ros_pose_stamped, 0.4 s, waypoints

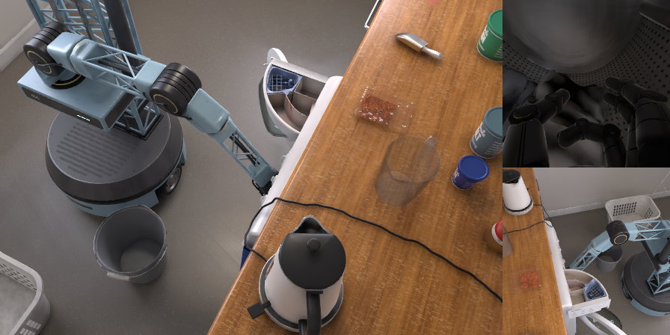R 125 1044 458, 22 88 -42, 93 -6 37, 60, tips 0 -43 176, 30 41 178, 0 41 178, -30 -25 119. Camera 735 1042 1884, -46 -22 -86, -44 90 1
pose: {position: {x: 0.1247, y: 1.0439, z: 0.4577}, orientation: {x: -0.541, y: -0.645, z: -0.485, w: 0.238}}
gripper: {position: 0.0602}
thumb: {thumb_x: 0.0000, thumb_y: -0.0427, thumb_z: 0.1762}
index: {index_x: 0.0303, index_y: 0.0408, index_z: 0.1783}
middle: {middle_x: 0.0000, middle_y: 0.0408, middle_z: 0.1783}
ring: {ring_x: -0.0303, ring_y: -0.0251, ring_z: 0.1191}

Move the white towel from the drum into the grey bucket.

pose: {position: {x: 0.1334, y: 1.0539, z: 0.4539}, orientation: {x: -0.534, y: -0.658, z: -0.487, w: 0.215}}
gripper: {position: 0.0600}
thumb: {thumb_x: 0.0000, thumb_y: -0.0423, thumb_z: 0.1762}
index: {index_x: 0.0303, index_y: 0.0414, index_z: 0.1788}
middle: {middle_x: 0.0000, middle_y: 0.0414, middle_z: 0.1788}
ring: {ring_x: -0.0303, ring_y: -0.0250, ring_z: 0.1191}
